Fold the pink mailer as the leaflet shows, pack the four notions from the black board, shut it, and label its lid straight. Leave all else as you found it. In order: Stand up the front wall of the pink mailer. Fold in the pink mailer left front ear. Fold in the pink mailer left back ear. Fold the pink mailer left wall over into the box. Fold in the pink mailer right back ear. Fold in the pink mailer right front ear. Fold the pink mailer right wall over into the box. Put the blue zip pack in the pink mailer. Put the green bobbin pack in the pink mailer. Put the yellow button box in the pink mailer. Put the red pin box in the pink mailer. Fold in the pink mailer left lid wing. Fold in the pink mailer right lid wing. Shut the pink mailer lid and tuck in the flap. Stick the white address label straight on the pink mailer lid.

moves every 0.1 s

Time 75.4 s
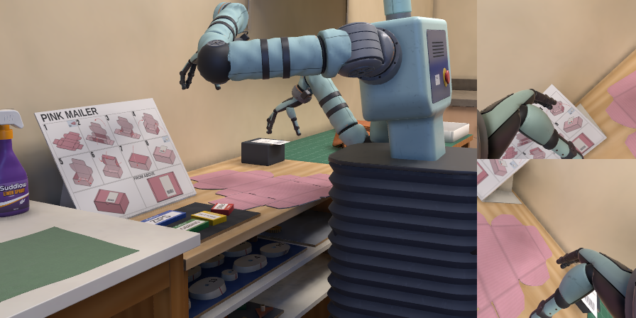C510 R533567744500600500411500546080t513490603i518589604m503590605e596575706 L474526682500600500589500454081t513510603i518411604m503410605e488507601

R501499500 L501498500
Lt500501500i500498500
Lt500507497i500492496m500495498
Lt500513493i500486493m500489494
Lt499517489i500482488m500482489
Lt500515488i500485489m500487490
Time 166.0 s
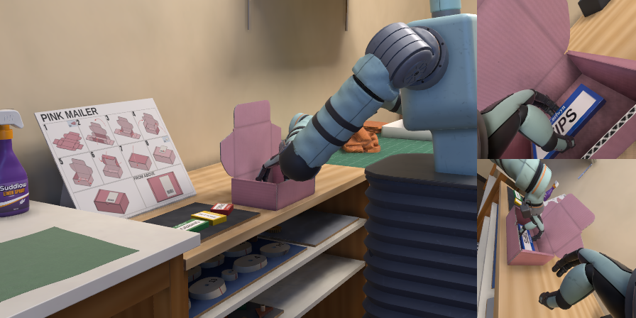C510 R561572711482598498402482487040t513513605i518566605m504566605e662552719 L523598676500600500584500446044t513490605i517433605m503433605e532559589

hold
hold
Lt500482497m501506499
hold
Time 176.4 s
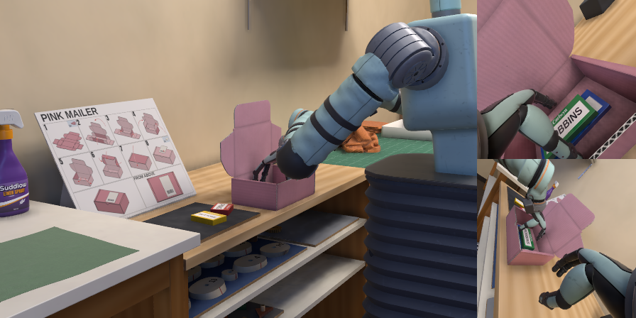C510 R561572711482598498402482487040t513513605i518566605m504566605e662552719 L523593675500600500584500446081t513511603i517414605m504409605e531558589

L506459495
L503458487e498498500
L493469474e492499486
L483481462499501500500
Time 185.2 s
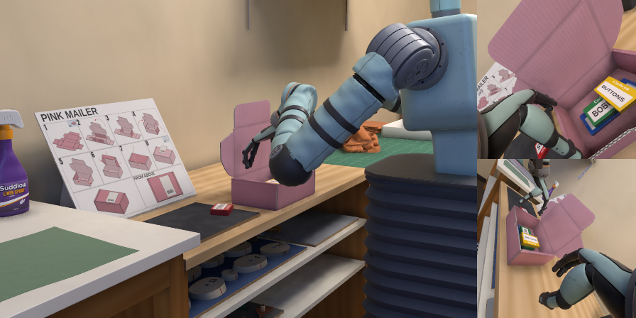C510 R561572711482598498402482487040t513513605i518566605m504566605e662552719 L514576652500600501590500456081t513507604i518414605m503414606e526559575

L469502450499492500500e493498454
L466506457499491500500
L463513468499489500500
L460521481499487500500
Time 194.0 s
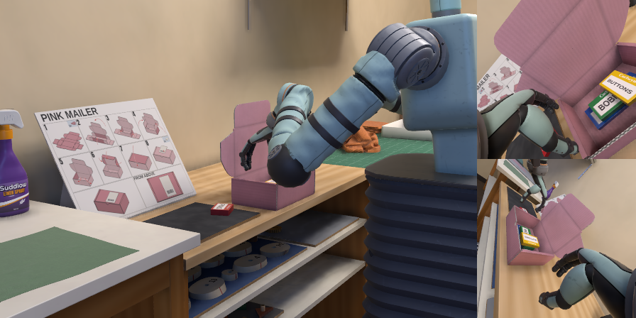C510 R561572711482598498402482487040t513513605i518566605m504566605e662552719 L512576648500600500589500455062t513498605i518423606m503423606e525558568

L467507460499489500500e496497464
L464514471499488500500e496495475
L461521483500487501500
L466526492500488501500
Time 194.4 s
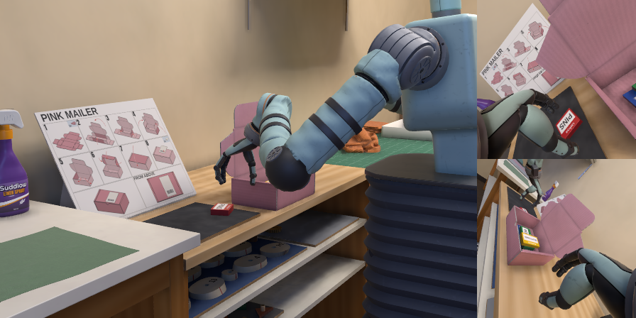C510 R561572711482598498402482487040t513513605i518566605m504566605e662552719 L498581636501600500595500469063t512499605i518423606m503422605e523557556

L476529497500491500500
L488522499
L497509499500499501500
hold
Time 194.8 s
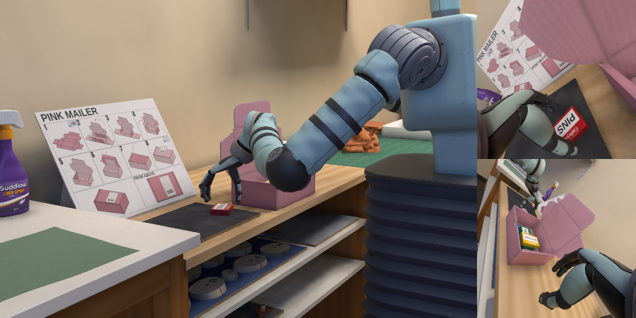C510 R561572711482598498402482487040t513513605i518566605m504566605e662552719 L489592635500600500598500480064t512499605i518423606m503422605e524557556

hold
hold
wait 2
L501499500
hold
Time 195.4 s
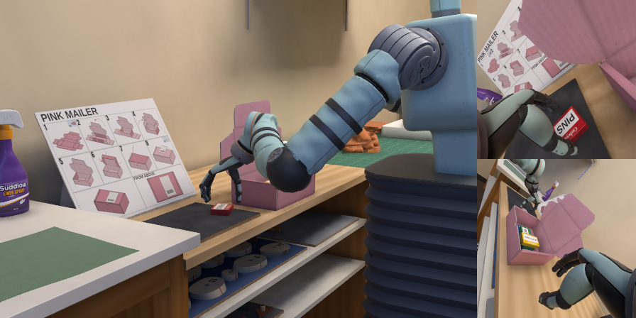C510 R561572711482598498402482487040t513513605i518566605m504566605e662552719 L489592635500600500598500480064t512499605i518423606m503422605e524557556

hold
L500500500t500501500i500499500
L500507499t500496500i500504500m500505500
L501514499500499500500
L501512499m500505500
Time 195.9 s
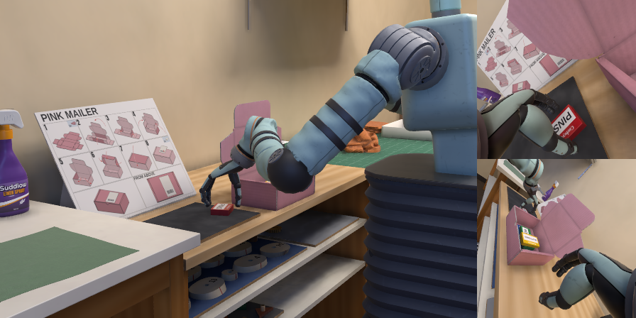C510 R561572711482598498402482487040t513513605i518566605m504566605e662552719 L489596635500600500598500481058t512497605i518425606m503426605e525558556

L500505499t500497500i500503500m500505500
L500501499t500497500i500504500m500505500
Lt500497500m500505500
Lt500497500i500504500m500505500
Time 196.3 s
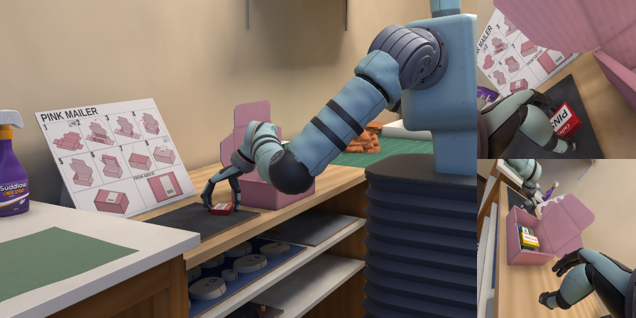C510 R561572711482598498402482487040t513513605i518566605m504566605e662552719 L489597635500600500598500481051t512494605i518429606m503430606e525559556

Lt500496500i500504500m500505500
Li500504500m500506500
L501497499t500497500i500505500m500506500
L501492499t500501500i500505500m500501500
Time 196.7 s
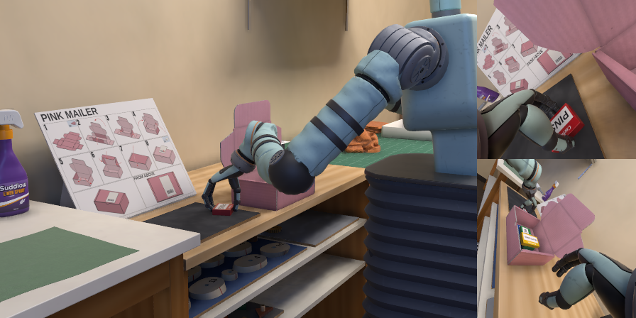C510 R561572711482598498402482487040t513513605i518566605m504566605e662552719 L489597635500600500598500481043t513491605i517434606m503436606e525559556

L500485499i500506500e495495501
L500470500i500506500e493493503
L502458499500501500500t500495499i500503499m500503499e493493505
L508457497500505500500t501487499i500505499m500505499e494494501
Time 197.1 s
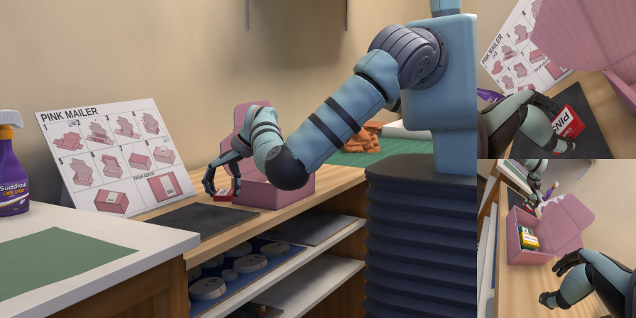C510 R561572711482598498402482487040t513513605i518566605m504566605e662552719 L489585635500600500598500480043t512493605i518438606m503436606e523556557

L516463495500509500500t501481498i500508498m500507498e495495496
L528476498500515500500i500510498
L537489505499519500500t501482497i500512497m500508498
L538496522499516500500
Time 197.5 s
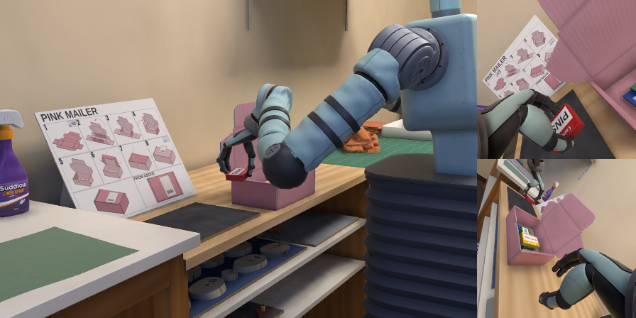C510 R561572711482598498402482487040t513513605i518566605m504566605e662552719 L498575635499600500593501464040t513490605i518438605m503438605e522555555

L535499539500510499500
L533500549500507499500i499511498
L531502551500505500500e507501550
L527506546500504500500e507498543
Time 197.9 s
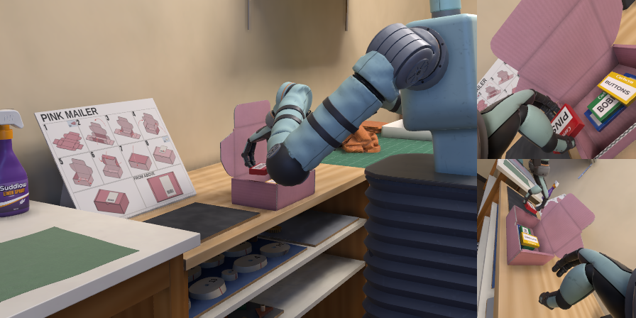C510 R561572711482598498402482487040t513513605i518566605m504566605e662552719 L514576655500600499586500449040t513491604i517438605m503438605e525558574

L521512539501504500500e507497533
L510524526e504498517
L500533513e500499503
L497529505
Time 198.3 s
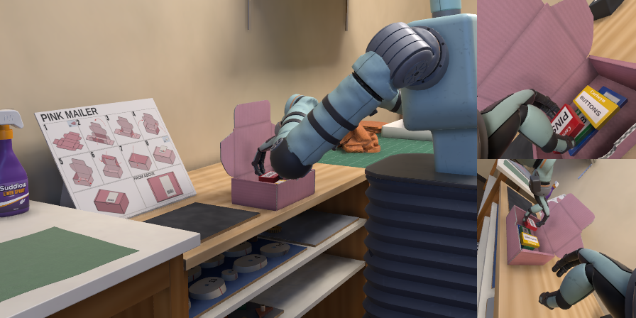C510 R561572711482598498402482487040t513513605i518566605m504566605e662552719 L519586668500600499584500447040t513491604i517438605m503438605e527557583

L497520500
L499510498
hold
hold
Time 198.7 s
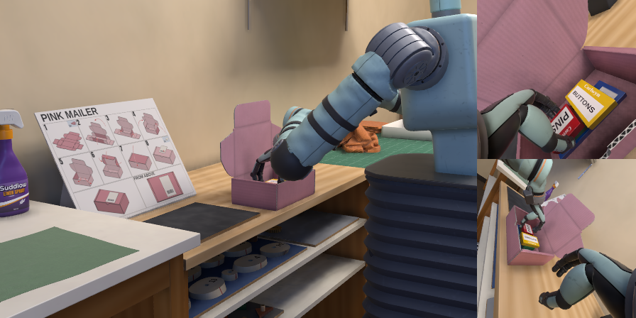C510 R561572711482598498402482487040t513513605i518566605m504566605e662552719 L519592669500600500584500446040t513491604i517438605m503438605e527558582

L500499499
Rt500498500i500502500m500502500 Lt500486499i500508499m501505499
Rt500492500i500508500m500508500 Lt500495500i500503500m500502500
Rt500487500i500513500m500513500 Lt500501500i500499500m500499500
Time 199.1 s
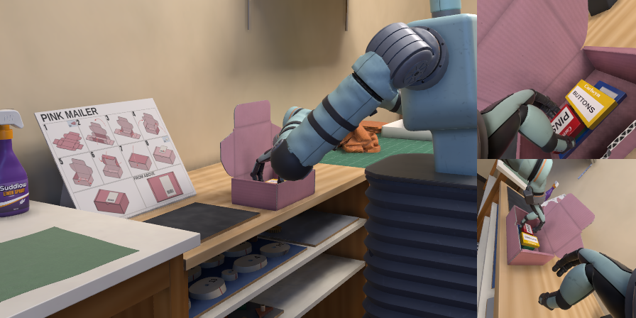C510 R561572711482598498402482487044t513511605i518568605m504568605e662552719 L519592669500600500584500446041t513491604i517438606m503438605e527558582

Rt500483500i500517500m500517500 Lt500501500
Rt500483499i500513500m500517500 Lt500501500i500498500m500498500
Ri500509499 Lt500502500i500498500m500497500
Ri500505499 Lt500505500i500493500m500493500
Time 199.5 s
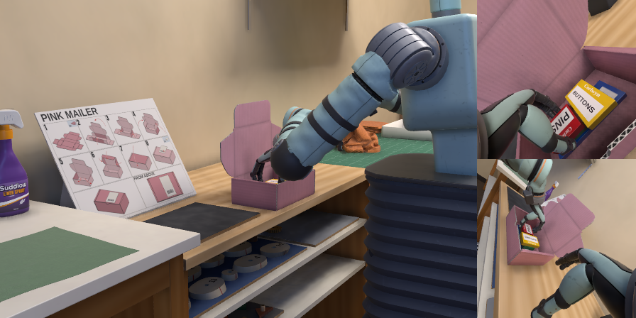C510 R561572711482598498402482487079t513494604i518585605m504586606e662552719 L519592669500600500584500446044t513493604i517436606m503436605e527558582

Lt500505500i500491500m500491500
Lt500502500
Lt500498500
hold
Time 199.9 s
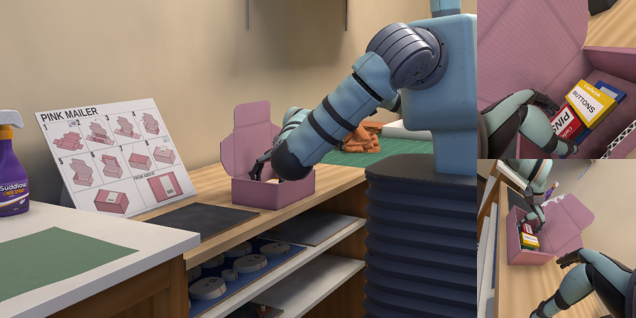C510 R561572711482598498402482487080t512490603i518589604m504589606e662552719 L519592669500600500584500446056t513496604i517427606m503427605e527558582

hold
L500497499m501500500
L500491499
L501483498
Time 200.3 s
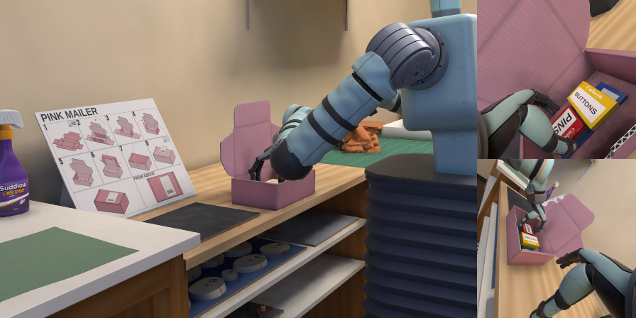C510 R561572711482598498402482487080t512490603i518589604m504589606e662552719 L519590669500600500584500446055t513495604i517427606m504427605e527557583

L505470494501501499500
L507461488502503498500
L502468474508507495500e488498468
L495481460515511492500
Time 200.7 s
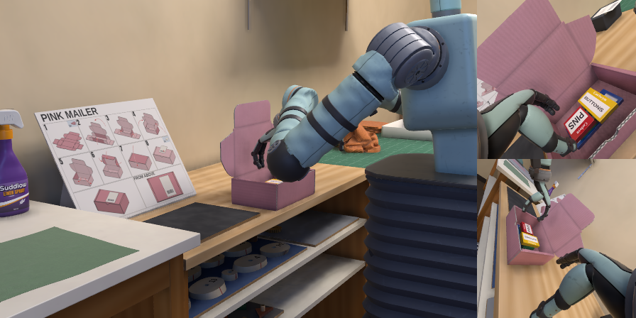C510 R562572711482598498402482487080t512490603i518589604m504589606e662552719 L520576661506599509580501440055t513495604i517427606m504427605e525557576

L487490453520511487500
R497498495501498498500 L479494453522509483500
R483497483506491490500 L470494456522505480500
R467496470512483481500e427485525 L464495461522500478500
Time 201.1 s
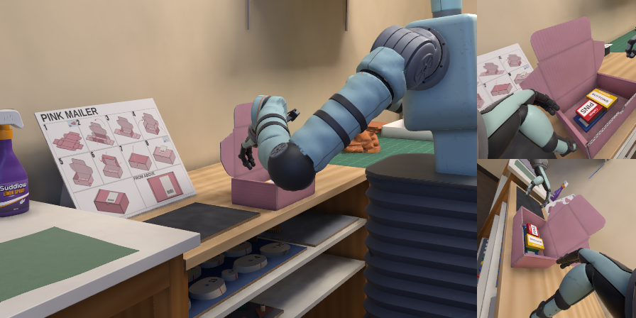C510 R557572706493600503403494477080t512490603i518589604m504589606e655550722 L511573643532587538574502432055t513495604i517427606m504427605e524553542

R460495464515480477500e409480519 L459496469522498477500
R460495463515480478500e407476508 L457497479521498479500e507494478
R464498465515481479500e414477495 L457500494520498481500e504508504
R470504470513483482500 L460502509519498483500
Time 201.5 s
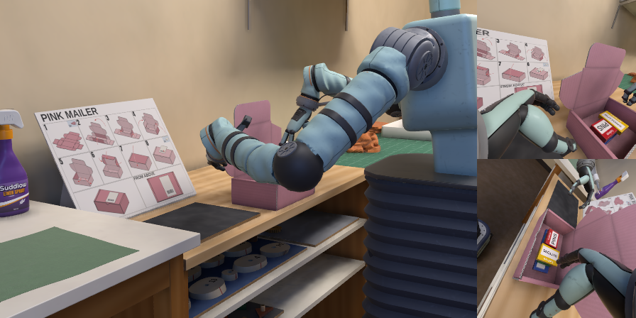C510 R540572691521593528418533453080t512490603i518589604m504589606e616541726 L493573638554557562575499434055t513495604i517427606m504427605e527551532

R481519481507489490500 L471502520515499487500
R493534492502496496500 L484503527511499491500
R501535499 L504502531506499495500
R502529500500500501500 L519500531
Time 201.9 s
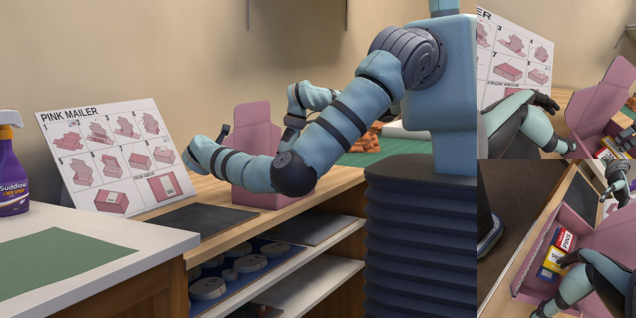C510 R537585688526590534424541449080t512490603i518588605m503587605e606544719 L489574650560541569576500434055t513495604i517427606m504427605e526557546

R502516500 L516499519
L506500507
hold
Ri502503499m502504499 L498500501500500500500
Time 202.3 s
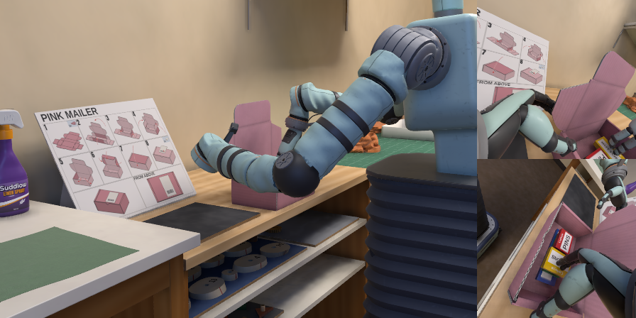C510 R536585687522592532423537448080t512490603i516586605m502585606e608546718 L492574653560541569576500435055t513495604i517427606m504427605e526558549

Ri503504499m502506499
Ri503505498
R503511502503500496500m502507499
Ri503506498
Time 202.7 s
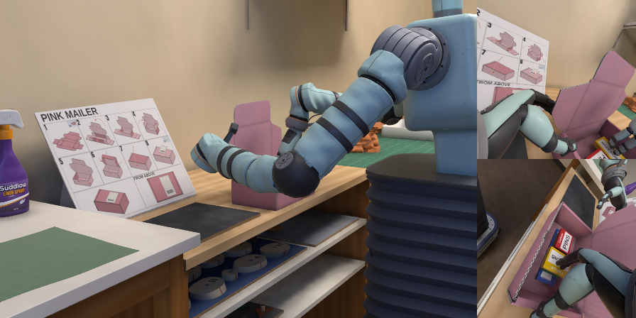C510 R536586687522592533423537448080t512490603i517585605m503586605e608546718 L492574653560541569576500435055t513495604i517427606m504427605e526558549

Rm502507500
Ri503507498m502508500
Ri504507497
Ri504507497m501508499
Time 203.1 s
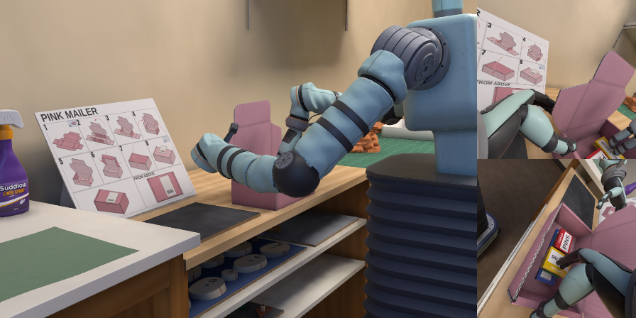C510 R537585687522592533423536448080t512490603i517587605m504587605e608546718 L492573653560541569576500435055t513495604i517427606m504427605e526558549

Ri504507497 L504500497499499500500t500499500
Ri504507498m501509499 L515500491498498501500
L523498489498497503500
Ri504508498 L526498489498496506500i500501500
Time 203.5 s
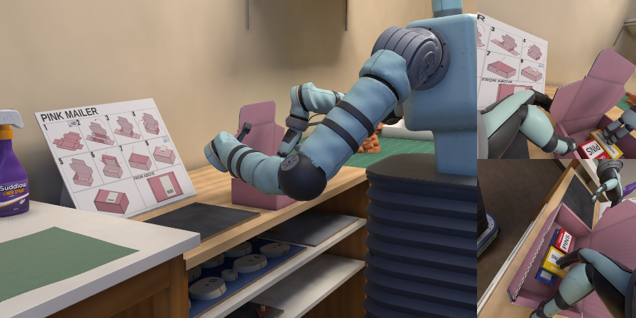C510 R536585687522592533423536448080t512490603i517587605m504588605e608546718 L498574650556544570578500437055t513494604i517426606m504427605e529558542

Rm500509499 L527499493497495509500
Rm500510499 L530498499496495511500i501503500m500502500
Ri504509496 L530497506496493511500i501505500m500503500
L526497513496491510500i501507500m500501500
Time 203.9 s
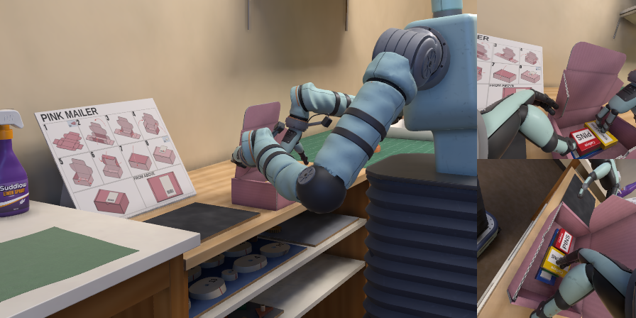C510 R536585687522592533423537448080t512490603i518588605m504587605e608546718 L511574649539557572584511446055t513494604i517424605m504428605e537562536

Ri504509496m500511498 L520497520495489509500i501507500
L515498525495488508500i501505500
L509498528495488508500i501503500
Rm500511499 L503499529494487507500
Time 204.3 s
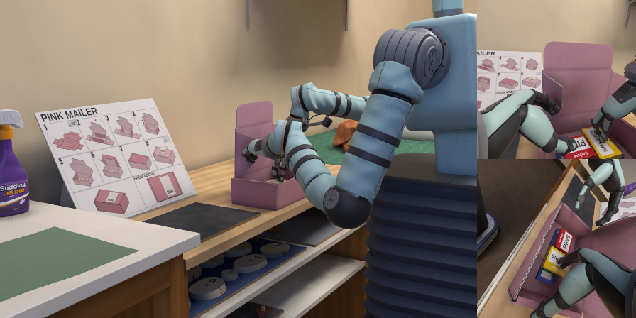C510 R537586687522592533423537448080t512490603i518589604m504588605e608546718 L516573660518566573590518461052t513494604i518431605m504428605e551574551

Rm500511499 L496501528494486506500i501500500e520510543
Ri503507497 L490502525496487507500i501498500e508503534
Rm500511499 L487501522498489505500i500497500e498499526
L486500518499491502500i500496500e492496521
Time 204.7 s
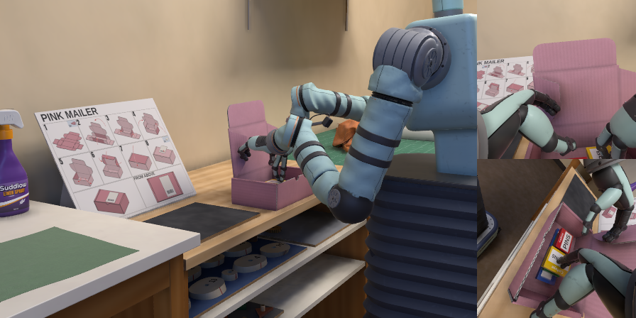C510 R537585687521592533422537448080t513490603i518590604m503589605e608546718 L511574669499570571595524478052t513494604i519430605m503429605e556576566

Rm500511499 L488500512499494501500i499497500m500499500e493496514
Ri503506498 L494500506499497501500e496498507
Rm500512499 L506500497m500497500e499501495
Ri503505498 L521500486e505503482
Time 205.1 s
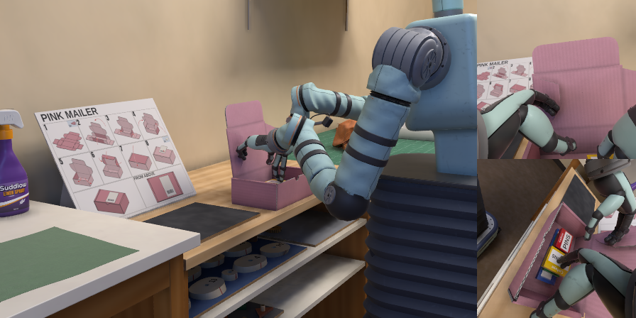C510 R537585687521592533423536448080t513490603i518591604m504589605e608546718 L512574670495571571595525482053t513494604i518428605m503428605e554576569

L531501479m500497500e515506476
Ri502504499 L534501477m500499500e524507477
L526501482m500501500e521506483
Ri502503499 L512500492m500501500
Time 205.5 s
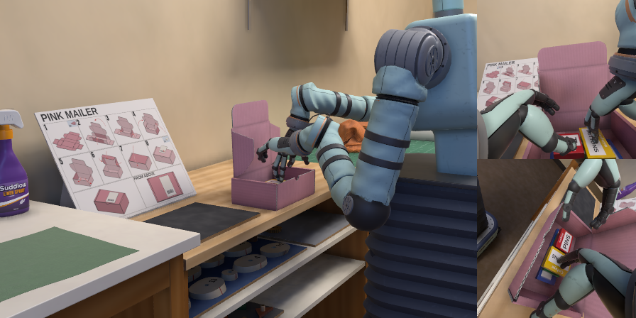C510 R537585687521592533422536448080t513490603i518591604m503589605e608546718 L524574662495571571595525482054t513494604i518428605m503427605e562578560

hold
hold
Ri503502499
hold
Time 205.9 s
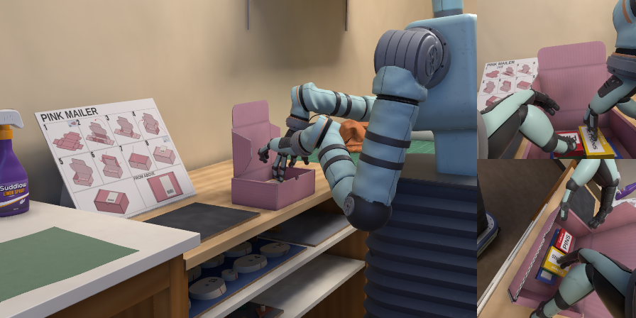C510 R537585687521592533423536448080t513490603i518590604m503588605e608546718 L525574662495571570595525482053t513494604i518428605m503427605e563578559

hold
Ri502501499 L497501501
hold
Rm501513498
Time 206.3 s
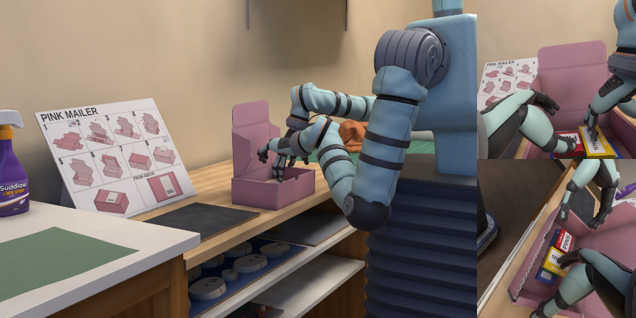C510 R537585687521592533423536448080t513490603i518590603m503588605e608546718 L524574662495571570595525481053t513494604i518428605m503427605e562578560

Ri502500500
Ri502498501 L499500500
R502510502t500506501i501501501m500506500 Lt500502500i500498500m500498500
R502499502t500512501i500496502m500495500 Lt500508500i500492500m500493500
R502484502t500515501i500491502m500489500 L499499500t500513500i500487500m500487500
R502467503500502497500i499489502m500488500e492482508 L504496496497505501500t500514499m500486500
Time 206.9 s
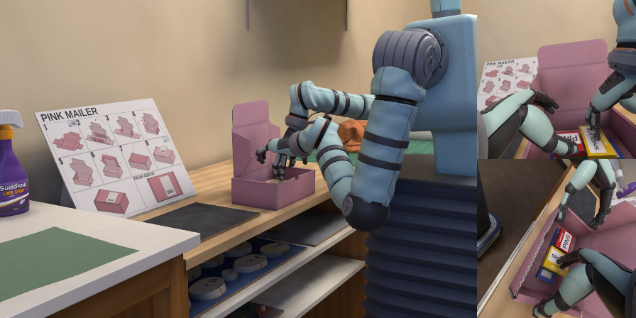C510 R537584688523591534423539449078t513498605i518589604m503588606e607544719 L524575662496571570595524481062t512498605i518423605m503423605e562579559

R504457503497504499500t500504500i500491501m500489500 L510494492492511503500i500492500
R508469508491510502500t500502500i500494500m500495500 L506493494487517505500i500496499
R510485516484518505500t500501500m500495500 L499494498482522507500
R511495522479522506500i500496500 L495496501480525508500e443475503
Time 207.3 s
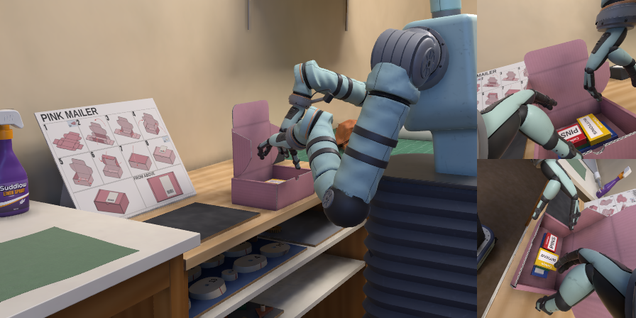C510 R539570691525595517415530457057t513505605i518577605m503575605e612539725 L526573659505583555585525455081t512509604i518414605m503412605e550574557

R512500525478523506500i500499500m500500499 L494496502479526507500t500501500i500497499
R513501524478524507500t500507500i500497500m500499500e543518501 L493495501479526507500
R514501523477525507500t500501500i500499500e544520496 L494494500480526507500
R515501522477524507500t500503500i500498500m500498500 L496494500480526507500
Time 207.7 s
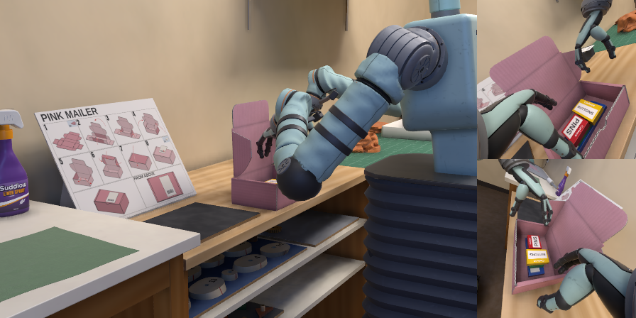C510 R544571701514596475402510484052t513509605i518574605m503573605e630546726 L523572659510597523558513419081t512510603i518413605m503411605e527561561

R515502522478524508500t500497500i500498500m500499500 L496495501480526508500
R514503522478525508500 L495496501480526508500
R514503523478524507500i500499500 L496496501479525507500
R511503522477523507500e527519481 L496496501479525507500
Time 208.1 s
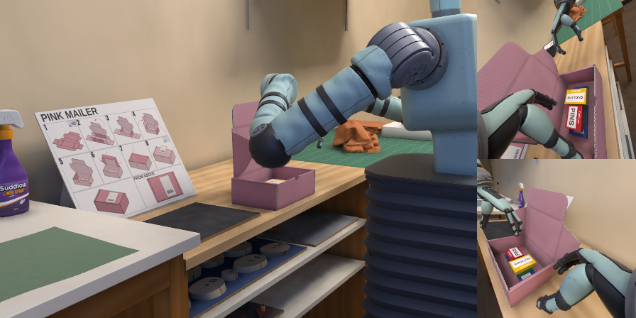C510 R549571710489582444402500519053t513507605i518572605m503572605e648553721 L521571659501599489521490403081t512510603i518413605m503411605e515546571

R505504522477521507500e517520479 L497496500480525507500
R491505524478514508500e496516484 L497500500482523507500
R477505525479508509500e474512490 L497507500484520506500
R469505519481504508500e462509493 L498522499490513504500
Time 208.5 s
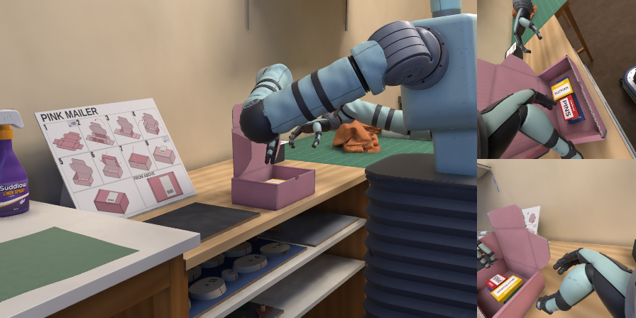C510 R545573721466555424409500540053t513506605i518572605m503572605e647560715 L519572658482592465490463408081t512510603i518413605m503411605e511537582

R466505509485501507500 L499536499496505502500
R469503488491500505500 L501536498
R476501470 L501529498
R488498475 L502516498501500500500
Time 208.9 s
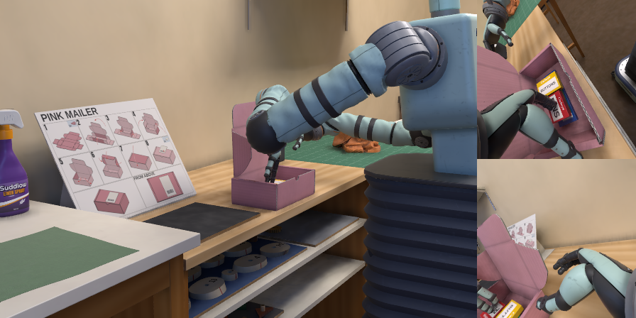C510 R532574719462540416409500541053t513506605i518572605m503572605e635563711 L518585659479590462486459410081t512510603i517414605m503413605e515543582

R496499490 Lm501497500
Li502495499
Lm503496500
Li503494498
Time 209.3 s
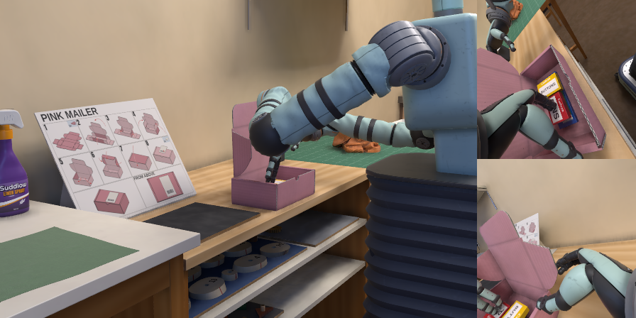C510 R531574714462541417409500541053t513506605i518572605m503572605e634563710 L519585659480592466486463408081t512510603i515415605m503414605e516544581

Li504493498m502495500
Li504492498m502494500
R500498499 Li505492497
hold
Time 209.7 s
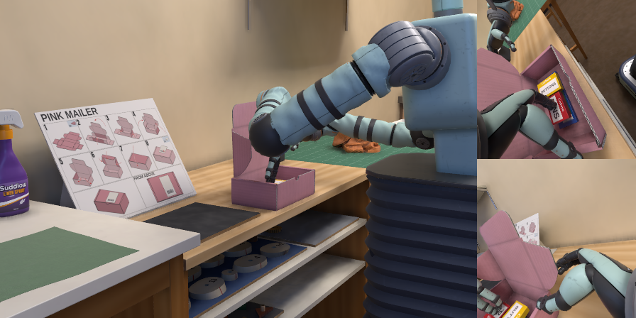C510 R531574714462541417409500541053t513506605i518572605m503572605e634564710 L519585659480592467486464408081t512510603i516415605m504413605e516544581

Li505491497m501494500
Li505490496m501493500
R499499500 Li506489496
R503499497500501499500 Li506489496
R512499489501503499500 Li506489496m500493500
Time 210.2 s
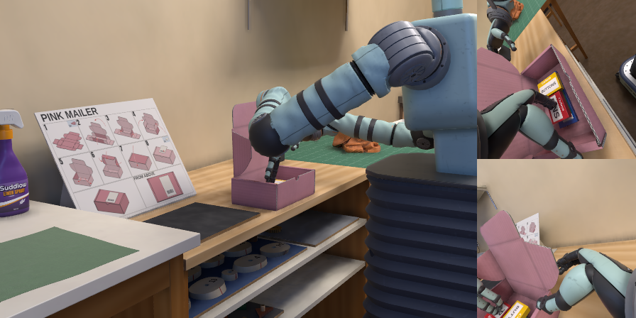C510 R531574714462541417409500542053t513506605i518572605m503572605e635564710 L519585659480592467486464408081t512510603i517414605m505412605e515544581

R519499483504504499500 Li506489496
R520499480506504500500 Li506489495m499493500
R517499477508504501500 Li506488495m499493500
R513499474511505501500e522510482
